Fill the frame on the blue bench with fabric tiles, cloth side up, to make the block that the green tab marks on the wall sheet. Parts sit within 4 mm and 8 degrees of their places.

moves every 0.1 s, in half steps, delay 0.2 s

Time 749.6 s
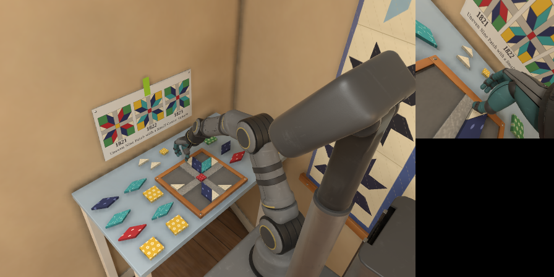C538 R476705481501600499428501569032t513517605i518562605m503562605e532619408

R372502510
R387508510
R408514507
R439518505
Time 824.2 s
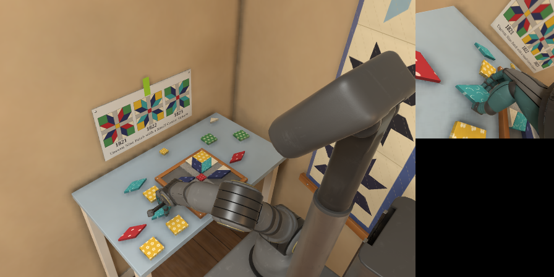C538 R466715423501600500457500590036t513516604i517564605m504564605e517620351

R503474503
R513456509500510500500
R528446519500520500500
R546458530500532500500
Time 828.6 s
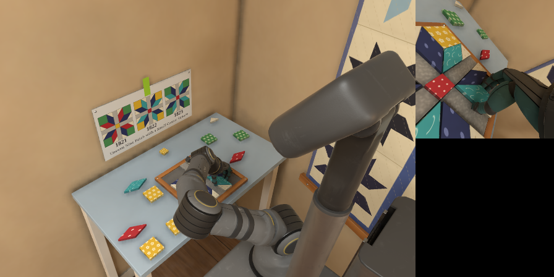C538 R516711455500600499571500571036t513515605i518563605m504563605e497639360

Rt500498500i500503500m500503500
Rt500497500i500503500m500503500
Rt500495500i500503500m500504500
hold
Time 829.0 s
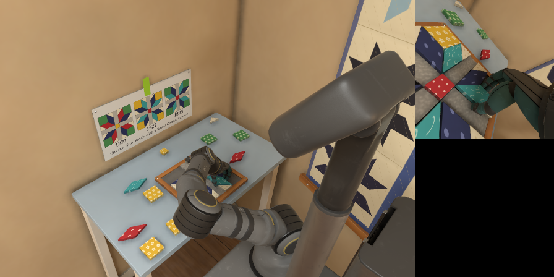C538 R516711455500600499571500571039t514514605i518565605m504565606e497639361

Rt500496500
hold
hold
Rt500500499
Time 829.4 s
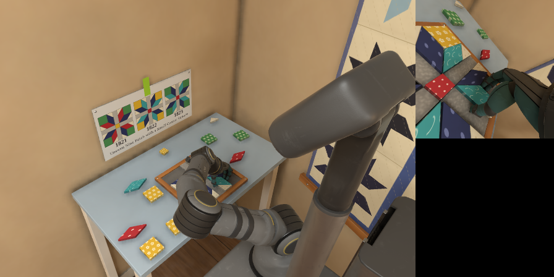C538 R516712455500600499571500571047t513509605i518568605m504569606e497639361

Rt500501500
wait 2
R500488500t499501500
R497476495t499498500i500504500m500503500e503500484
R480466474500498500500t499492500i500509500m500508500
R460468449t500491500i500510500m500509500
R440478423500498500500
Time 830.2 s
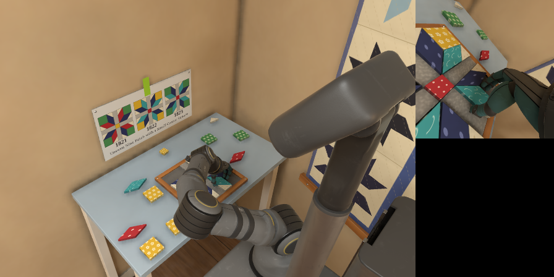C538 R516710454500600499571500571047t513509605i518569605m504570606e498638360

R427490407500498500500t500496500
R421496399
R418498396500498500500
R418500396
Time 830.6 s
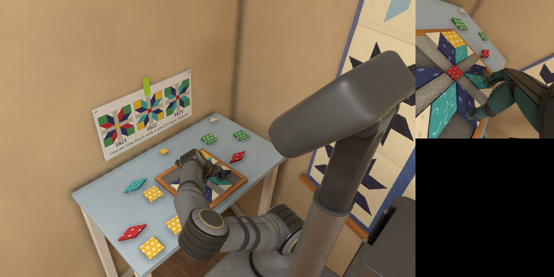C538 R506705443500600500569500572065t513501605i518578605m504578606e502640346

R418500396497496500500
R418500396e532524451
R418500396497496500500
R418500396
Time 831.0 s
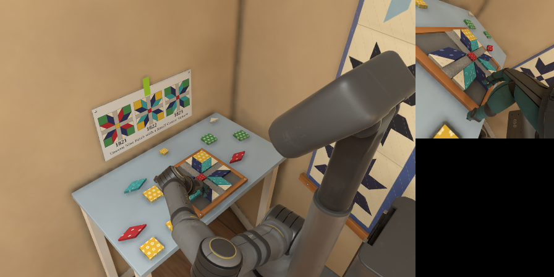C538 R491705424500600501568500573066t512499605i518578605m504578606e509645333

R418500396
R417502398497498500500
R420504400
R429508414497496500500
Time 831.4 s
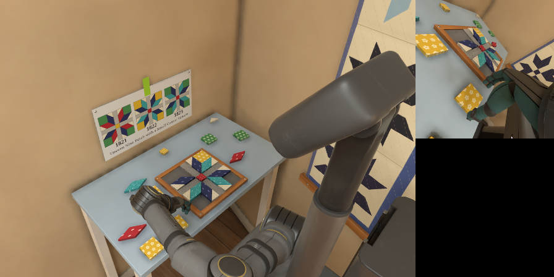C538 R476705405500600500567500574066t512499605i518578605m504578606e513649326

R443512429e493524496
R461518453e491524498
R477520475e493518499
R491514492e496504502
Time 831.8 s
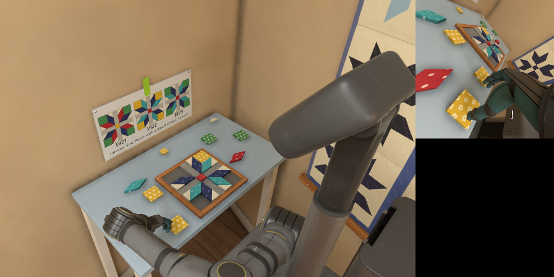C538 R463706389500600500566500575066t512499605i518578605m504578606e513652325

R497506497500500500500
hold
R500500503
hold
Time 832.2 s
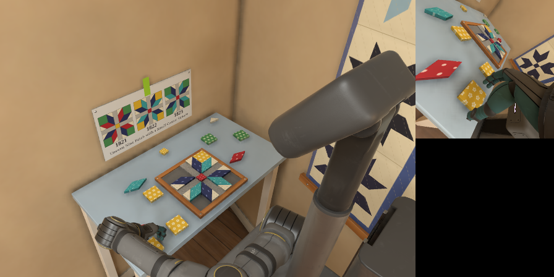C538 R460709385500600499566500575066t512499605i518578605m504578606e513654325

hold
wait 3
R502502504500502500500
R501508508500504500500
R501518511500506500500
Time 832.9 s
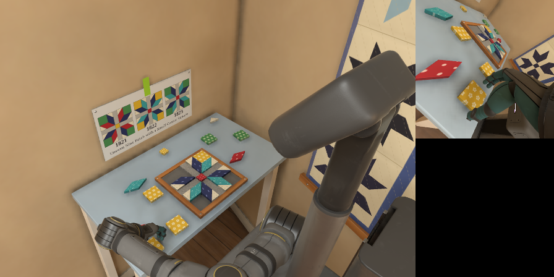C538 R460709385500600500566500575066t512499605i518578605m504578606e512654325

R501526511500506500500t500502500i500498500m500498500
R501524508m500499499
R499518504t500506501i500495501m500498500
R500510503t500499500i500499500m499500500
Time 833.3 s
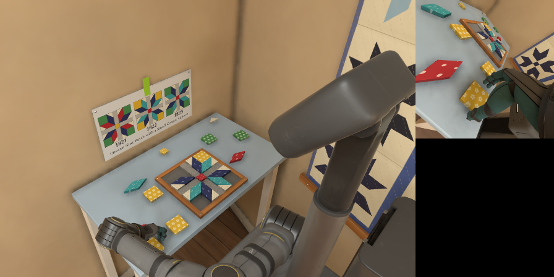C538 R460712386500600500568500573066t512500605i518578605m504578606e511655325

Rt500503500i500497500m500498500
Rt500498499i500501499m500499500
Rt501500500i500499500
Rt500505500i500496500m500497500
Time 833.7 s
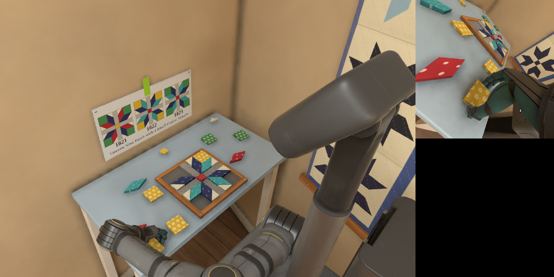C538 R460714387500600500568500573059t513503605i518574605m503576605e510656326

Rt500504500i500495500m500495500
Rt500509500i500490500m500490500
Rt500499500i500499500m500496500
Rt500503500i500498500m500501500
Rt500508500i500497500m500501500
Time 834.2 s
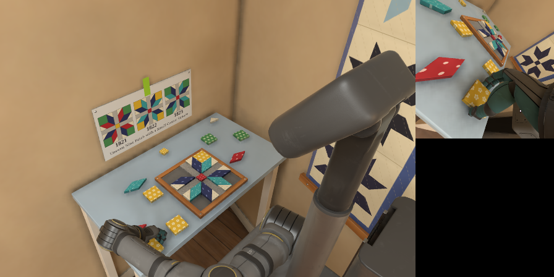C538 R460714387500600500568500573053t513506605i518571605m503571605e511656326

hold
Rt501509500i500495500m500498500
Rm500497499
Ri499494499
hold
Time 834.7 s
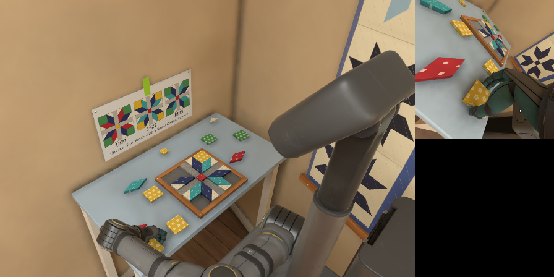C538 R460714387500600500568500573052t513506605i518571606m503572606e511656326

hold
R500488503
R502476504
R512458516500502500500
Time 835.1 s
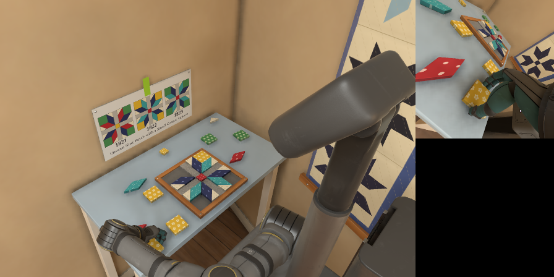C538 R460714387500600500568500573052t513506605i517570605m503571605e511656326

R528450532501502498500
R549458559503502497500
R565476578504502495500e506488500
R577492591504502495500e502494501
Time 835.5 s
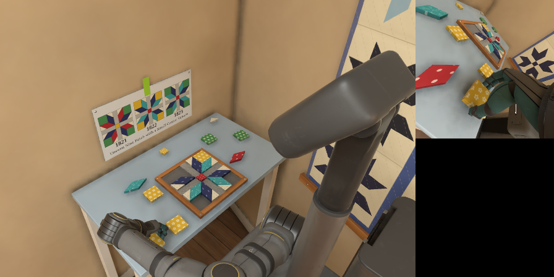C538 R462708389500600500569500572052t513506605i517570605m503571605e511653326

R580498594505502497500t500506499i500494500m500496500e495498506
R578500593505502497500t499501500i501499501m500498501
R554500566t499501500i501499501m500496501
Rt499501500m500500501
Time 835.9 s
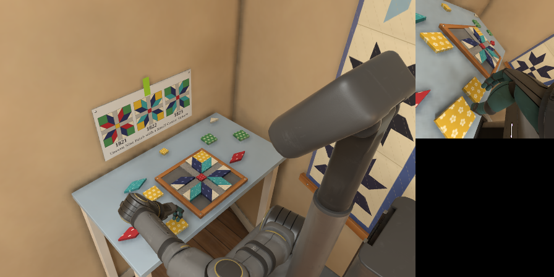C538 R475705404503600502570497572039t514514605i517564605m503568605e512651326

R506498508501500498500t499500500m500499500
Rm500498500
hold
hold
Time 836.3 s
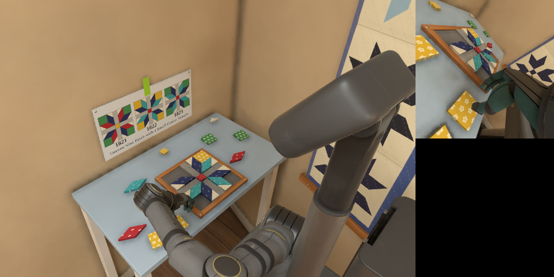C538 R482705412504600504570495571036t513516605i518563606m503566606e511650328

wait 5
R497500497499502502500t500494500i500506500m500505500
R492502491497506503500t500489500i500512500m500511500
R483508480495510506500t500487500i500513500m500513500
R479514476492512506500
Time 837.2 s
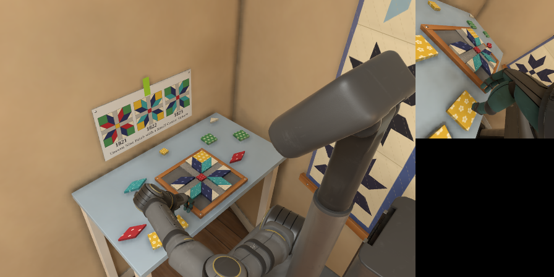C538 R482705411504600504570495571037t512514605i518564606m503565606e511650328

R483518480493510505500
R491518489496506505500
R497512497
hold
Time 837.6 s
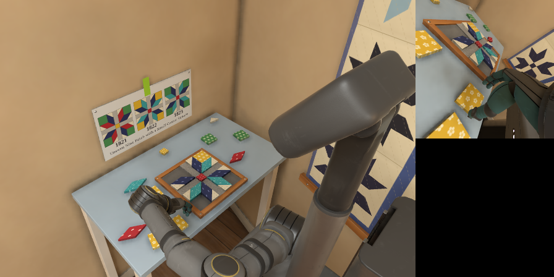C538 R478707407501600500575499566062t512502605i518577606m503577606e510650328

hold
hold
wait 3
R502510507
R505522512i500501500
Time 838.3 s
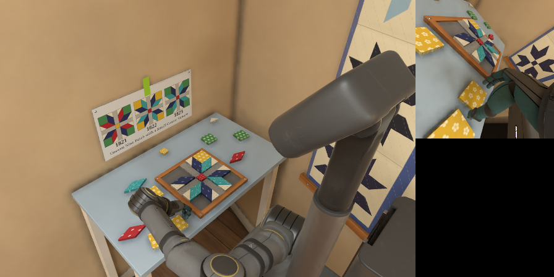C538 R478709407499600500575501566063t512501605i518577606m503577606e510650328

R505528512500498497500t501504500i500498500m500499499
R503526508t500501500i500499500m500499500
R500518503t500503500i500498500m500499500
Rt500499500i500501500
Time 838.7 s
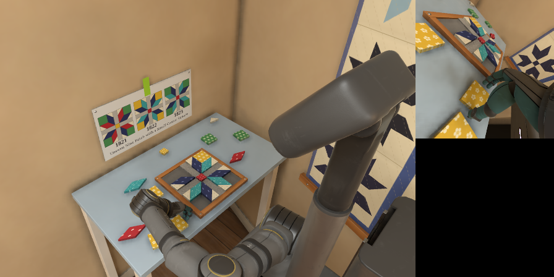C538 R478713408500600500575500566061t513503605i518576606m503577605e509651329

R500502503
Rt500502500i500498500m500497500
Rt500508500i500492500m500492500
Rt500511500i500489500m500488500
Rt500510500i500490500m500493500
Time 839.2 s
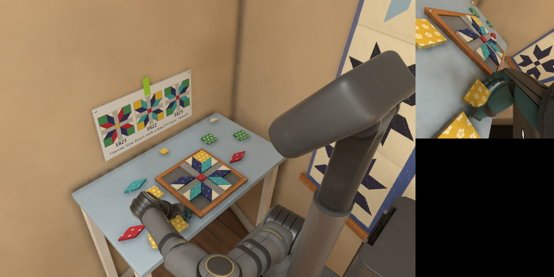C538 R478714408501600500575500566060t512503605i518576606m503576605e508652329

Rt500503500i500501500m500501500
Rt500507500i499500500m500501499
Rt501508500m500500499
Rt501508499i500496499m500497499
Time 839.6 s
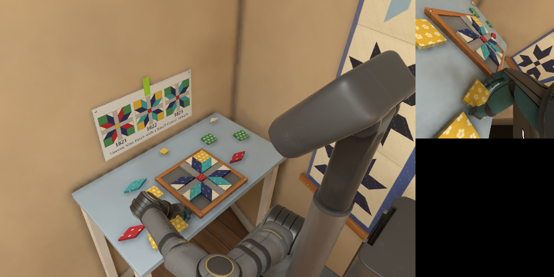C538 R478714408501600500575500566052t513506605i518570606m503571606e508652329

Ri500495500m500496500
Ri500494500m500495500
Rt500507500
hold
